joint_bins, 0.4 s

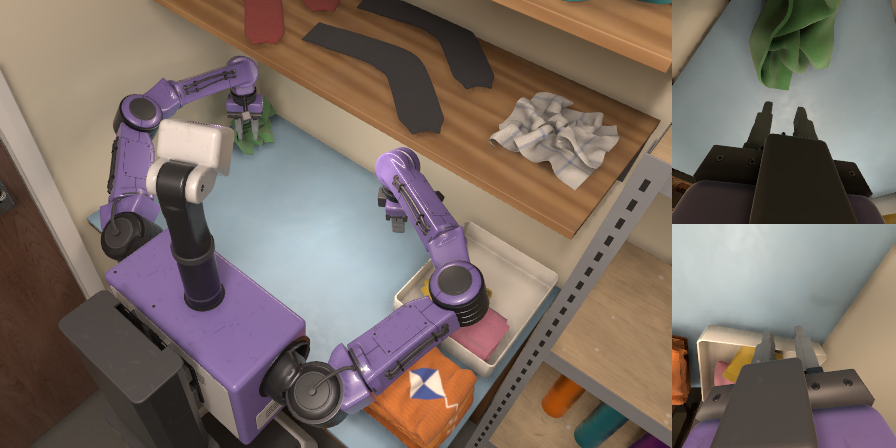R joints 112 23 74 85 -51 -96 -31, 571 -67 146, 20 -3 -98, 85 50 16, 30. L joints 118 50 43 61 -34 -94 68, 591 477 91, 0 0 -100, 63 -77 1, 33. Torso joints 641. Base. Camera -241 -493 1189, 51 39 -76, 64 -77 4

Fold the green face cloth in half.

128 128 128 128 128 128 128 82 127 128 127 125 129 128 127 89 128 128 128 128
